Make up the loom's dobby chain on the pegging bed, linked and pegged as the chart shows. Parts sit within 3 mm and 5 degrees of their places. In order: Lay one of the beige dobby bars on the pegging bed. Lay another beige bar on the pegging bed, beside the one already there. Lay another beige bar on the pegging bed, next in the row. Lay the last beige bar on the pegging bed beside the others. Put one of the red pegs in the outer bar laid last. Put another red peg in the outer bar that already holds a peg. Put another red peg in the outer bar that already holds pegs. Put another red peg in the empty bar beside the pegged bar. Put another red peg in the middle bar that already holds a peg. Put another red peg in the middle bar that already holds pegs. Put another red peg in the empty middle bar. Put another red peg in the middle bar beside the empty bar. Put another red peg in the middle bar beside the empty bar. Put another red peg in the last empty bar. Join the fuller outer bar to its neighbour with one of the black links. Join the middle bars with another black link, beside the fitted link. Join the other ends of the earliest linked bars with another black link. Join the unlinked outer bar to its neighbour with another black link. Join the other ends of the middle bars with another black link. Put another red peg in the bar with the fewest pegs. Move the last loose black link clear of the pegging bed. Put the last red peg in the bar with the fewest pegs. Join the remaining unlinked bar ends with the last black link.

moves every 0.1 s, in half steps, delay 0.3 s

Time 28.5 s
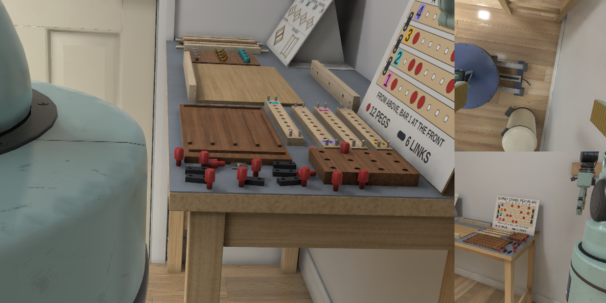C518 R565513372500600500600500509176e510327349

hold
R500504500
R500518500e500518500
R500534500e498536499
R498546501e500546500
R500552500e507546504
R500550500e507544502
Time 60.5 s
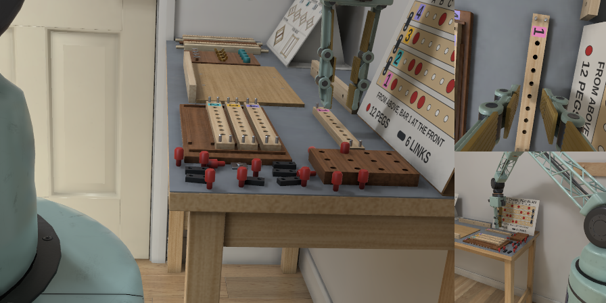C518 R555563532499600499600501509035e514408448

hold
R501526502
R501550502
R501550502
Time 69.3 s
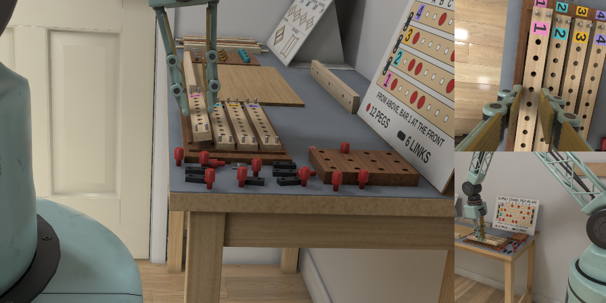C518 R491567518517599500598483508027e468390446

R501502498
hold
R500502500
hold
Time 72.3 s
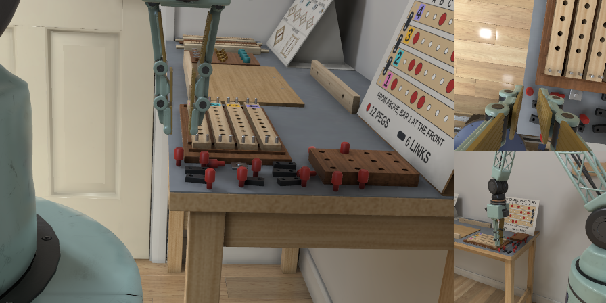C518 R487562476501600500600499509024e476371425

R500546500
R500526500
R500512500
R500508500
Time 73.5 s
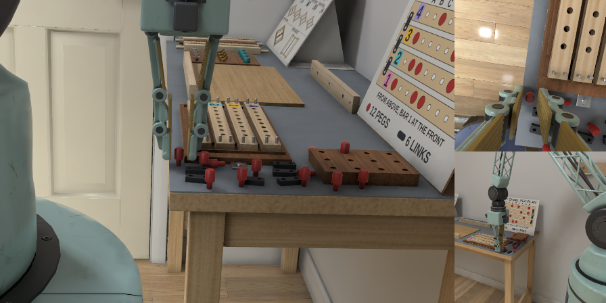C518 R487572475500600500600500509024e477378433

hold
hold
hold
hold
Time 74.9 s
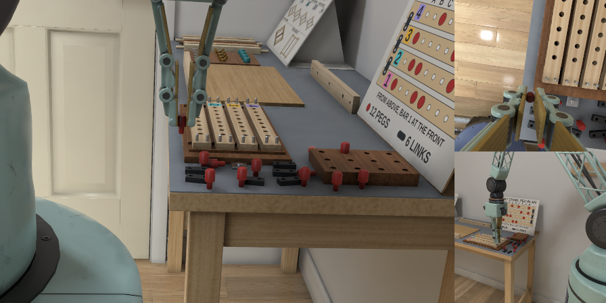C518 R487560484500600500600500509013e475373428

R507502612
R507502612
R507504610
R506506607
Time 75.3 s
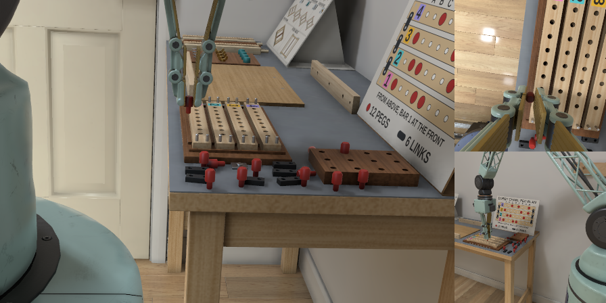C518 R489559508499600498600501509013e475383439

R506508592
R503508570
R503506539
hold
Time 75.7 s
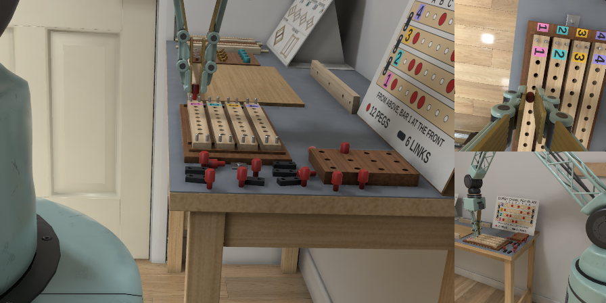C518 R490559531499600497600501509013e476395450

hold
hold
R498518501
R499534502
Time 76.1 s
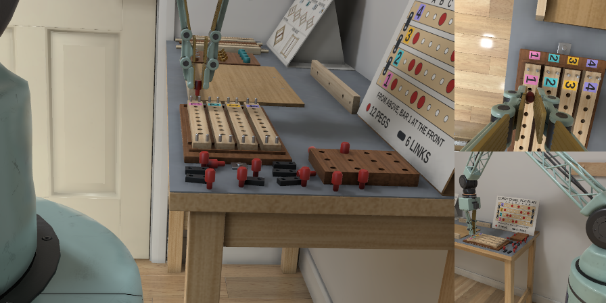C518 R491560538500600500600500509013e476397451

R501534502
R500520500
R500514500
R500518500
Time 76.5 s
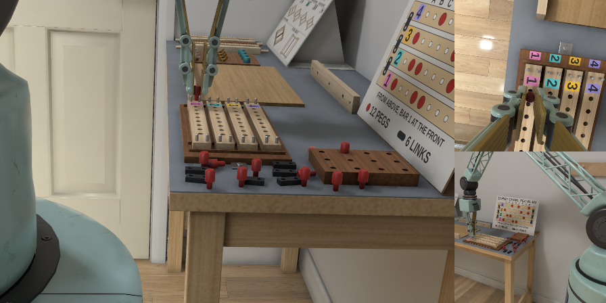C518 R491565538500600499600500509013e476400454

R500512500
hold
hold
R500502500500500500511
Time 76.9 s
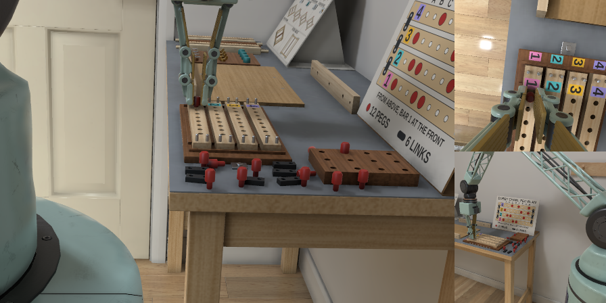C518 R491568538500600500600500509013e476402455

hold
hold
R500500500
hold
hold
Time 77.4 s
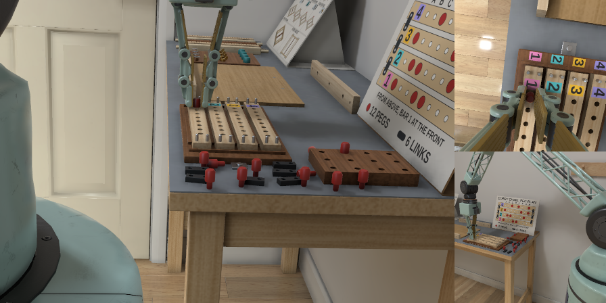C518 R491568539500600500600500509024e476402455

hold
R500482500
R501466496
R509466473
R518482447
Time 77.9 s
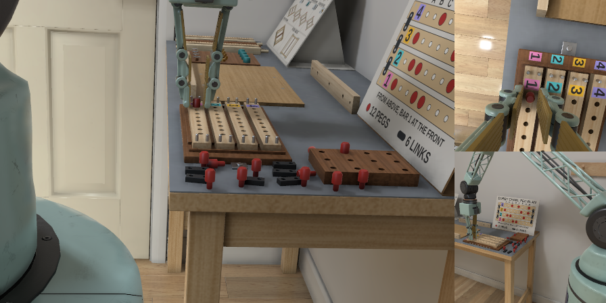C518 R491568539500600500600500509024e476401454

R529488419
R535492403
R535494396
R535498398
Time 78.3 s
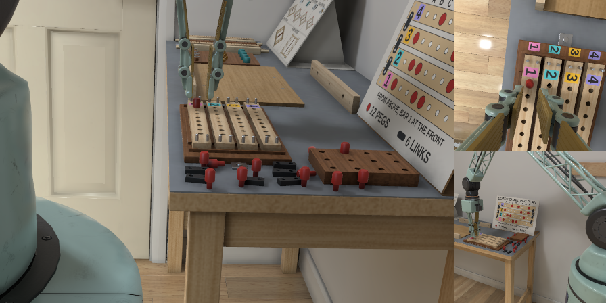C518 R493562531500600501600500509024e478392447

R535500396496500499500
R537500396
R537500396
R537500396
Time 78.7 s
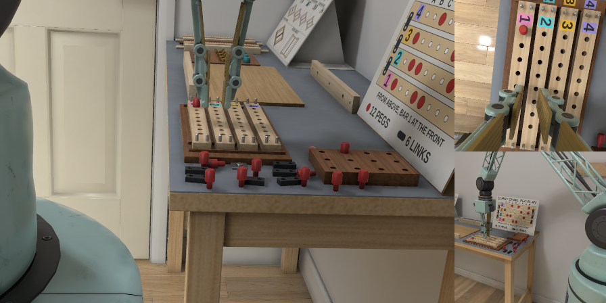C518 R501561508500600502600500509024e484382436

R535500396
R534500401
R530504415
R523506435
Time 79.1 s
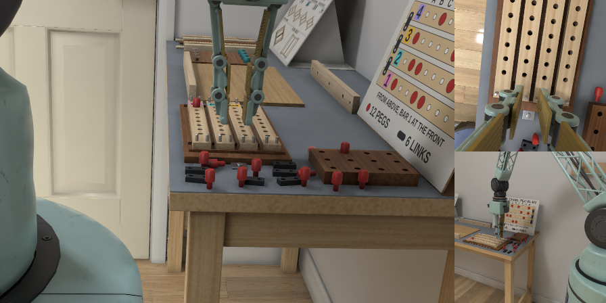C518 R509562485500600502600500509024e490375425

R512504463
hold
hold
hold
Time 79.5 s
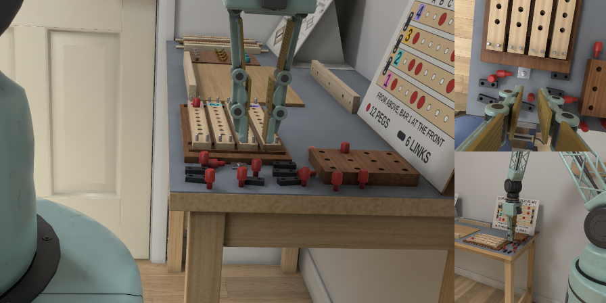C518 R515562468500600502600500509024e495371419

R501524502
R501548502
R501546502
R499526498
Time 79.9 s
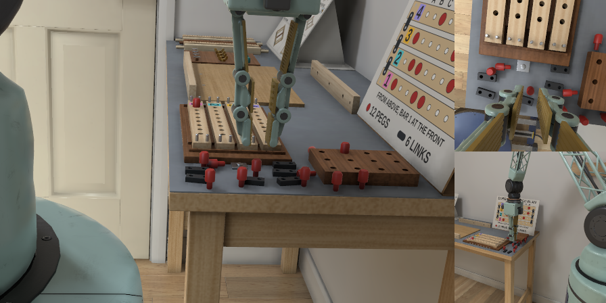C518 R515563468500600500600500509024e495373421

R500512500
R500508500
hold
R500502500
